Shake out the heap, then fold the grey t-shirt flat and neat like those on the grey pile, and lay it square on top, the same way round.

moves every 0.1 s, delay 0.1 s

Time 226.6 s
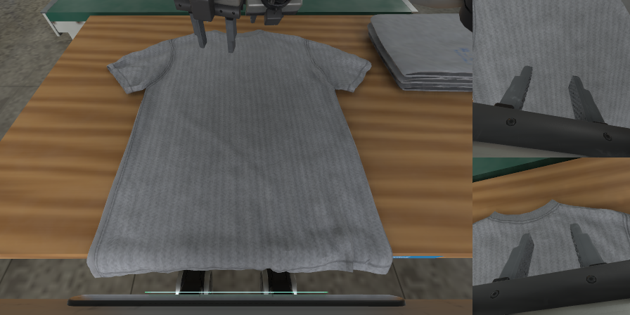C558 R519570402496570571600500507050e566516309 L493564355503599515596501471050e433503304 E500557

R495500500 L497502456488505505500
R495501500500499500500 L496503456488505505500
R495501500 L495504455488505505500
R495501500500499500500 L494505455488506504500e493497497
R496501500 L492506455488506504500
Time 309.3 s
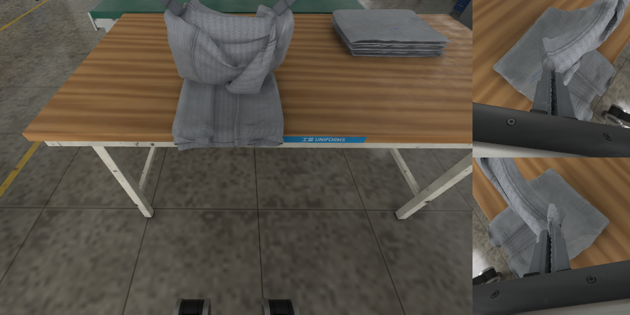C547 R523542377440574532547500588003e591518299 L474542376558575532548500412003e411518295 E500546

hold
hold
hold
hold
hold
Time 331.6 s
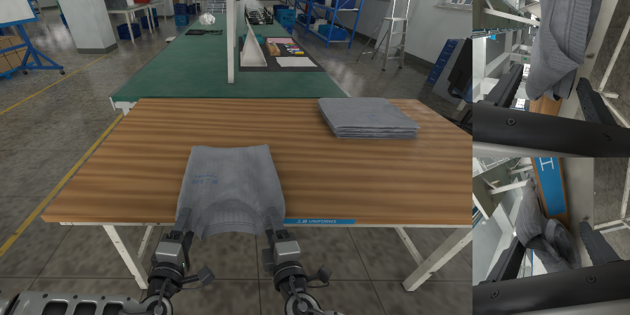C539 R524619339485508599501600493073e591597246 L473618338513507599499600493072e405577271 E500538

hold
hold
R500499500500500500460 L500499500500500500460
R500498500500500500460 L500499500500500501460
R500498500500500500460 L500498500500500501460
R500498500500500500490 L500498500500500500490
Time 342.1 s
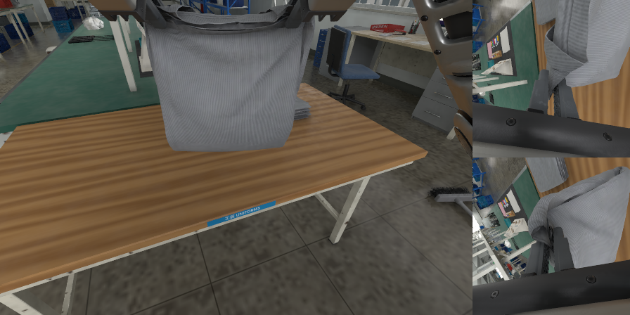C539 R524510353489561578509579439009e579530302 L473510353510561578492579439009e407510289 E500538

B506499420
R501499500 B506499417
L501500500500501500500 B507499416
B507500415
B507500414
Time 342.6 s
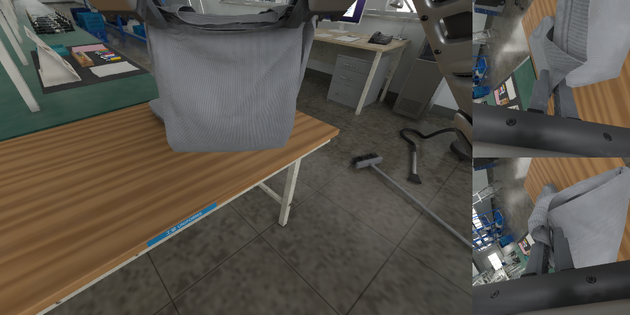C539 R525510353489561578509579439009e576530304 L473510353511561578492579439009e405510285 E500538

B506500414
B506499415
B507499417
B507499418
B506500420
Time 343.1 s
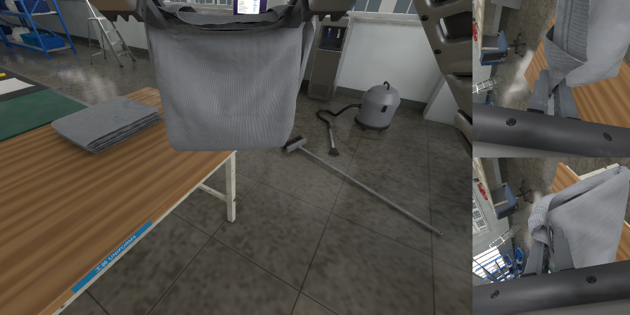C539 R525510353489561578509579439009e576530304 L473510353511561578492579439009e405510285 E500538

B506500423
B506500427
B505500431
B505499435
L499499499 B505499439
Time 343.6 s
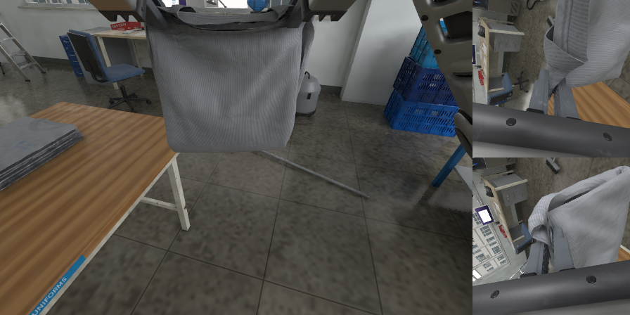C539 R525510353489561578509579439008e579530302 L473510353511561578492579439009e407510289 E500538

B504500445
R499500500 B504500451
B503500456
B503500462
B502500469
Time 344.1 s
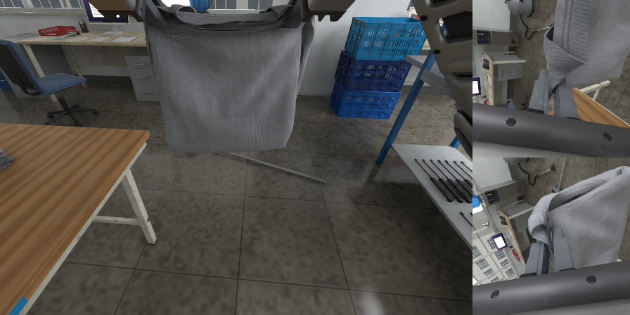C539 R524510353489561578509579439008e578530302 L473510353511561578492579439009e407510288 E500538

R499500500 B502500476
L499500499 B502500482
R499500500 L498500499500499500500 B501500489
hold
R499499500 B503500500
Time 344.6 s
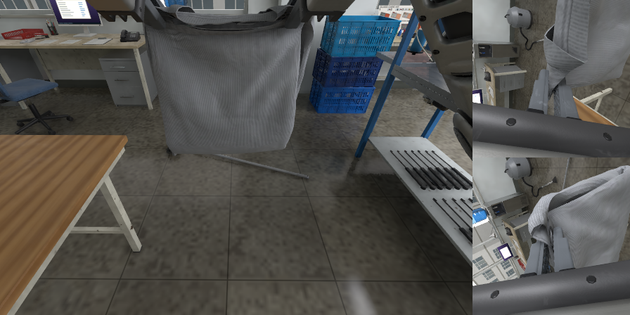C539 R524510353489561578509579439008e578530302 L473510353510561578493579439009e407510288 E500538

R499499500500499500500 L500499500 B509500501
B515500500
B521500500
B527500500
B533500500
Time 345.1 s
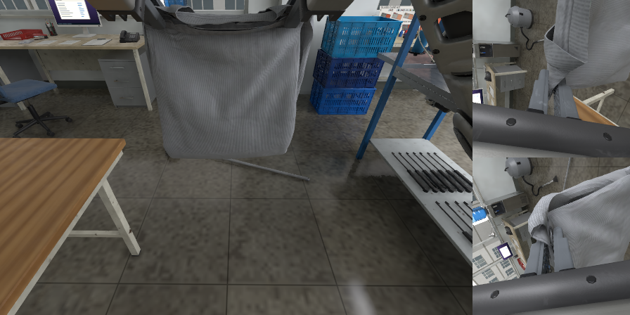C538 R524510353488561578510579439008e578530303 L473510353510561578492579439009e407510289 E500538

B538500500
B543500500
B547500500
B552500500
B556500500
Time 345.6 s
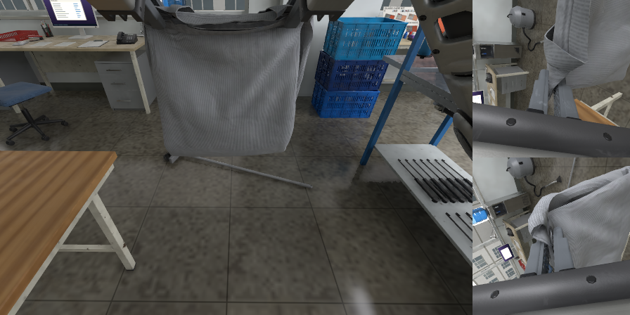C538 R524510353488561578510579439008e578530302 L473510353510561578492579439009e407510289 E500538

B560500500
B563500500
B566500500
B569500500
B571500500
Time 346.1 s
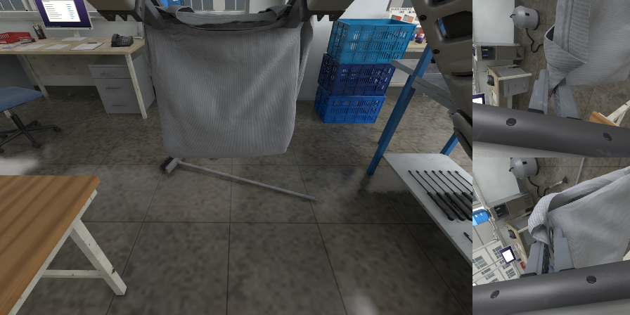C539 R524510353488561578510579439008e578530302 L473510353510561578492579439009e407510288 E500538

B573500500
B574500500
B574500500
B574500500
B574500500
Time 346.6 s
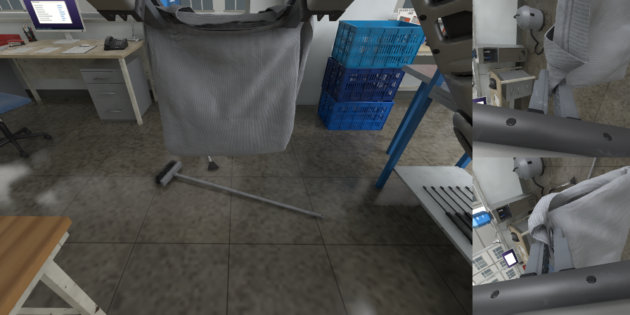C539 R524510353488561578510579439008e578530302 L473510353510561578492579439009e407510288 E500538

B574500500
B573500500
B571500500
B568500500
B565500500
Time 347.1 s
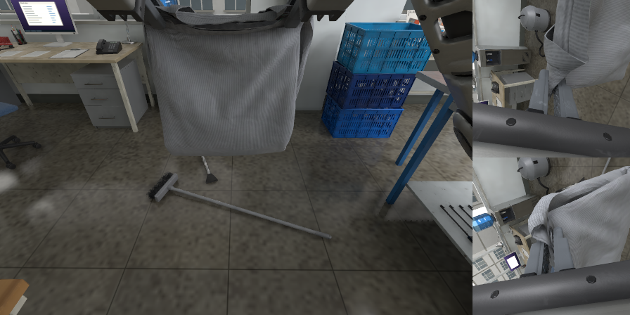C539 R524510353488562578510579439008e578529302 L473510353510561578492579439009e407510288 E500538

B562500500
B559500500
B556500500
B551500500
B547500500
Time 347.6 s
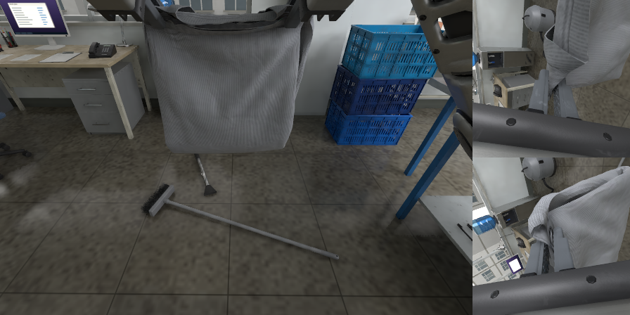C539 R524510353488562578510579439008e578529302 L473510353510562578492579439009e407510288 E500538

B542500500
B536500500
B531500500
B525500500
B520500500
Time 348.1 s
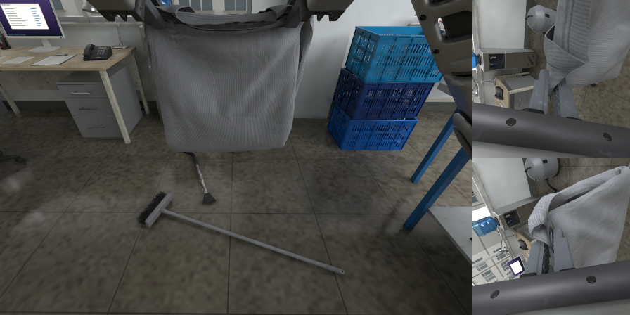C539 R524510353488562578510579439008e578530302 L473510353510561578492579439009e407510288 E500538

B514500500
B508500500
hold
hold
hold
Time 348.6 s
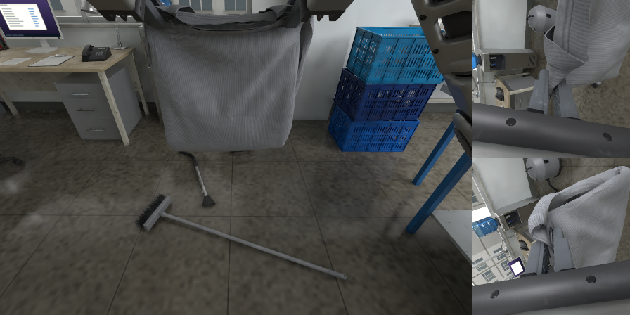C539 R524510353488561578510579439008e578530302 L473510353510561578492579439009e407510288 E500538

hold
hold
hold
hold
hold
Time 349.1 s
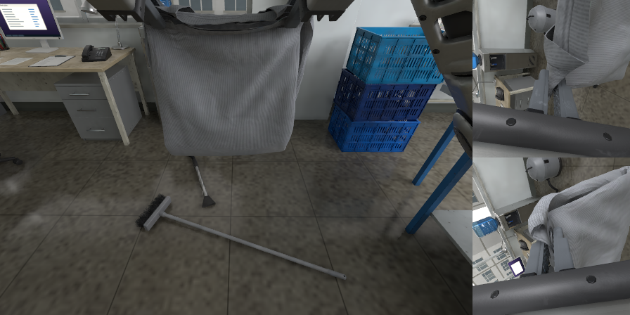C539 R524510353488561578510579439008e578530302 L473510353510561578492579439009e407510288 E500538

hold
hold
hold
hold
hold
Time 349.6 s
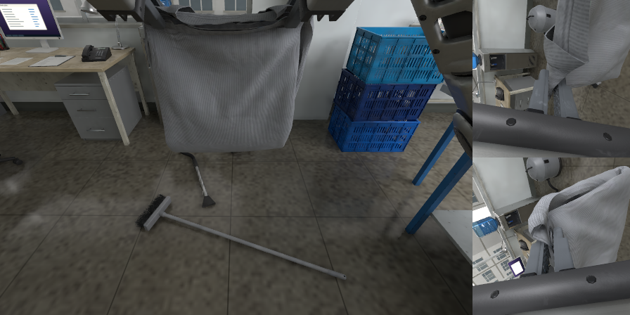C539 R524510353488561578510579439008e578530302 L473510353510561578492579439009e407510288 E500538

hold
B501500500
B503500503
B508500510
B514500517
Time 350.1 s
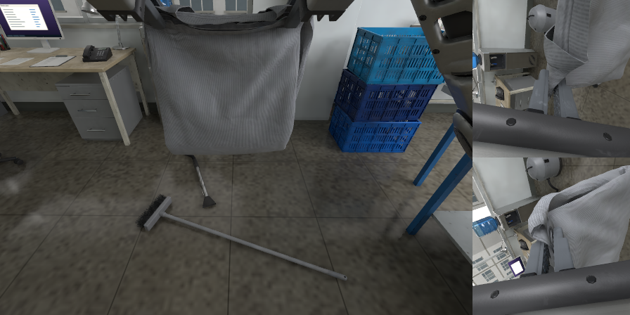C538 R524510353488561578509579439008e578530302 L473510353510561578492579439009e407510289 E500538

B520500524
R499501501 L499501501 B525501530
B530501537
B535502543
R499500501 B540502549
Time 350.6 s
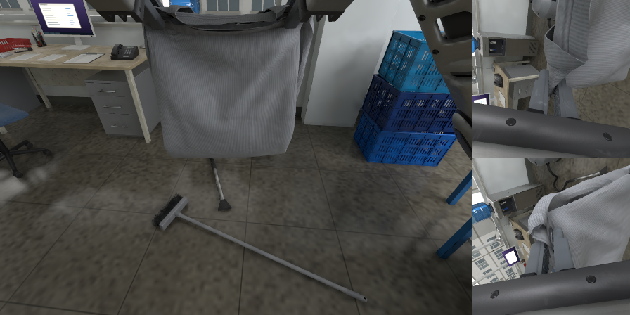C538 R524510353488561578509579439008e578530302 L472510353510561578492579439009e407510288 E500538

B545502555
L499500500 B549502560
B553503565
B556504569
B560504573
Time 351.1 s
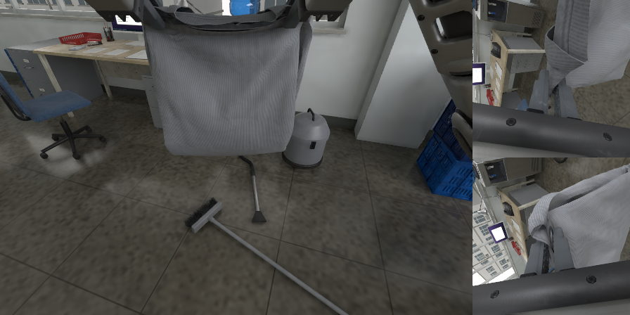C539 R523510354488561578509579439008e578529302 L472510353510561578492579439009e407510288 E500538

R499500500 B562504576
L499500501 B565505579
R499500500 B566505582
L498500500 B568506584
B569506585
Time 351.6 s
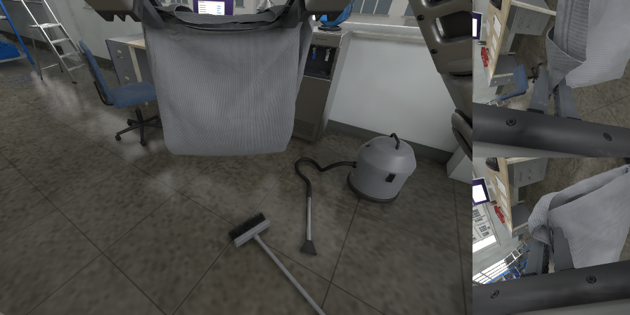C539 R523510354488562578509579439008e578529302 L472510353510561578492579439009e406510288 E500538

B570505585
L499500500500499500500 B569505585
R500499499500499500500 B569505585
R499499499 B568506584
B567505583
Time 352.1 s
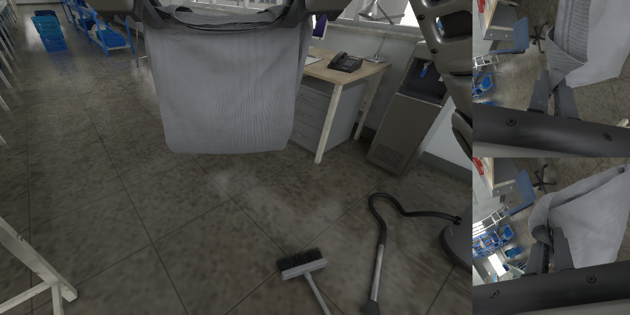C539 R523510353488562578510579439008e578529302 L472510353509561578493579439009e407510288 E500538

B565505580
B563504577
B560504574
B557504570
B554504566
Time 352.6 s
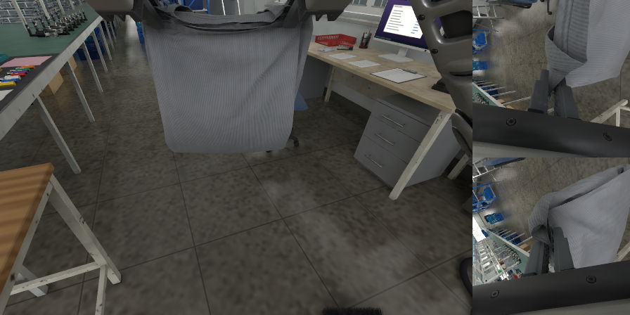C539 R523510354488562578510579439008e580530297 L472510353509562578493579439009e409510287 E500538

B550503561
B545502556
R501499499 L501499499 B541502550
L501499499 B536501544
B531501538
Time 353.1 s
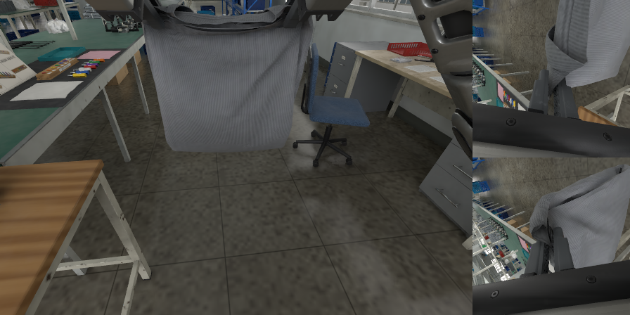C539 R523510354488562578510579439008e578529302 L472510353510561578493579439009e407510288 E500538

B526501532
L501499499 B521501525
R501500499 B515500518
B509500512
L501499499500501500500 B504500505
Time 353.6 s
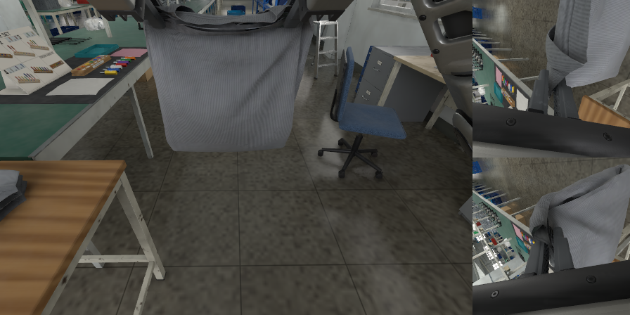C539 R524510353488562578510579439008e578530302 L473510353510562578493579439009e407510288 E500538

B506500501
B515500499
R501501501500501500500 B527500500
B539500500
B548500500
